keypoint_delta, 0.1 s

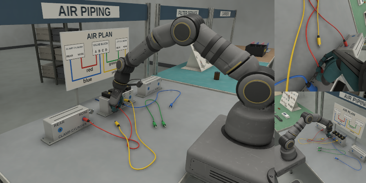R -87 412 873, 6 84 55, -58 47 -67, 0, tips 15 30 90, 17 45 92, 5 38 53. Base. Camera 450, 0 35 94, 100 -1 0

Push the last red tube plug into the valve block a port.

R492499507503498503498502497t500510495i501490494m500500500 B500500500
